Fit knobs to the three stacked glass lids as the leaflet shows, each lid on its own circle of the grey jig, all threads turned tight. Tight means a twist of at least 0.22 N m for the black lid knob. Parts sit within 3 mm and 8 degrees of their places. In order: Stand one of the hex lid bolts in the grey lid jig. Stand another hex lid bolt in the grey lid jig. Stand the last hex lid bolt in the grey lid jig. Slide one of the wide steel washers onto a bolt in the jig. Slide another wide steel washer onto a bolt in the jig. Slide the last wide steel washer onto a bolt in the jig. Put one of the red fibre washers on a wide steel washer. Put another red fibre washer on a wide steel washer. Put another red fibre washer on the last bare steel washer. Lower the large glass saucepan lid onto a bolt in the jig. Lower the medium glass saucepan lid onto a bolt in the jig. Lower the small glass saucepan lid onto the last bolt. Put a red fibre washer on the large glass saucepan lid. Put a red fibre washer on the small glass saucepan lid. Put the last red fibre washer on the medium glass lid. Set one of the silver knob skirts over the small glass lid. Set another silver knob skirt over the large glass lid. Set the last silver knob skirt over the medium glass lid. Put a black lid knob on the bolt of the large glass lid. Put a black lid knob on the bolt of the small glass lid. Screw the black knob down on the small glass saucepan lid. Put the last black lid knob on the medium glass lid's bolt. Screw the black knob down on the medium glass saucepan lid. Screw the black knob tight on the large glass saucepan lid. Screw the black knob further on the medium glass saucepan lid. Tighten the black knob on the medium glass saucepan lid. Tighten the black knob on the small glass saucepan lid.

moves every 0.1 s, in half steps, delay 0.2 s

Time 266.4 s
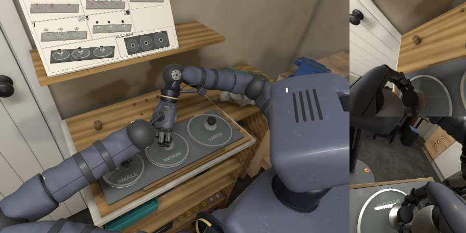C543 R502647376500600500472500404028t515523625i524566626m506566626r490540566l479539560e581613411 L465647355500600500582500443028t515476625i524433626m506433626r490460566l479462559e426608286

R502500501502534501500t501514497i499495498m500496497r500500497e533488508 L502500501500532500500t501486497i499507498m500505498r500500497l501500497
R502500501502580501500i499494498r500500497l501500497 L502500501498574499500l501499497e491506417
R502500501500602500500m499494498r500500497 L501500498500596500500m500505498r500500497l501499498
R500498500499604502500t503512497r500500497l501500498 L501500498501602498500r500500497l500500498
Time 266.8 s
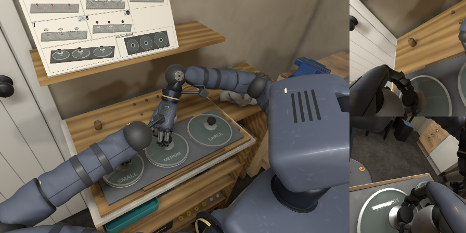C543 R501647376501600501447501415026t514525624i524566625m507566625r490540563l479540558e588611412 L465648355500600499565499424026t515475624i524434626m506434625r490460563l479461556e425609278

R500500500499598502500r500500497l500500498e555440500 L501500498501596498500r500500497l500500498
R500500500499588502500m500494498r500500497l500500498 L500500500503588499500
R501498498500582500500 L500498500503582499500r500499497l500499498
R501498498500582500500i499493498r500501497l500501498e495440487 L500498500501578498500
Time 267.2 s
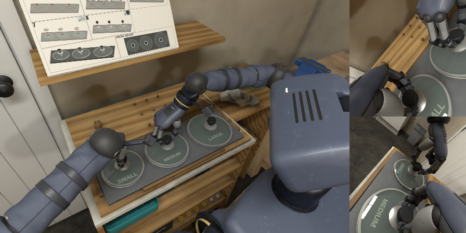C543 R501648377500600500405500470025t515525624i524566625m506565625r490540560l479540555e599600413 L465648355500600499501499400026t515474624i524434626m507434625r491460560l479460554e426612261

R500498500500586500500 L500500500501576498500
R501498498500590500500 L500500500500574500500m499505499r499499498l500499498
R501500498500594500500r499501499l500501498 L500500500500576500500
R500500500500602500500e419456470 L500500500500586500500e496506549
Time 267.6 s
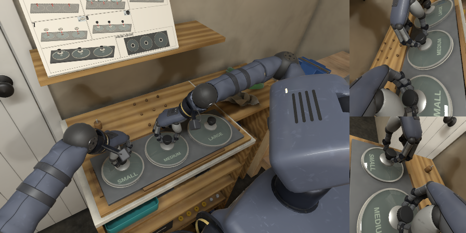C543 R502647376501600500405501532025t515525624i524566625m506565625r491541557l479541553e595589410 L465648355500600500448500415026t515474624i524433626m506434625r490459557l479459552e426614262

R500498500500612500500 L500500500500598500500r500498499
R498498499503616499500i499493499r500502499 L500500500500606500500
R498500499501612498500t501510498i500495499m500496499r500501500e399482451 L500500500500602500500t501490498i499506499m500504499r500499500
R501498498501574498500t501504500i500498500m500498500 L500500500500568500500t500496499i500502499m500501499r500501500
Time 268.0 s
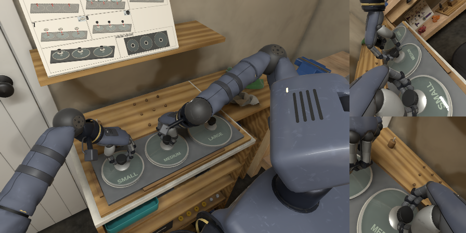C543 R502648377499600499456500590026t515525624i523566625m506565625r490542556l478541551e576582403 L465648355500600500405500468026t515474624i524433626m506434625r490457556l478458551e425616276

R501498498501526498500t501500500i500501500m500501500r500499500 L500498500500522500500t500501500i500499500m500499500
R501500498501464498500t501498500i500503500m500502500r500499500 L500500500500466500500t500502500i500498500m500498500e496490465
R501500498498414499500t501497500i500504500m500503500 L500500500499420502500t500503500i500497500m500497500
R503500499498390499500t500497500i500504500m500504500e599524548 L501498498499400502500t500504500i500496500m500496500
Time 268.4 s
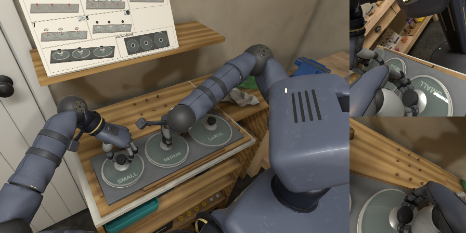C543 R501647376500600500483500599028t514523624i524567626m506566626r490542556l478541551e568581399 L465648355501600500400500494029t516476625i524432626m506433625r490458556l478458551e426617283

R503500499500384500500t500499500 L502498501502398501500t500503500
R503500499500388500500m500504500r500500502l500499501e596538536 L500500500503404499500i500498500m500497500r500501502l501502502
R500500500499396502500i500501500m500502500e582528523 L500500500503412499500r500501506l500502505
R499500502499404502500r500499505l501498505 L501500498500420500500r500501505l500501504
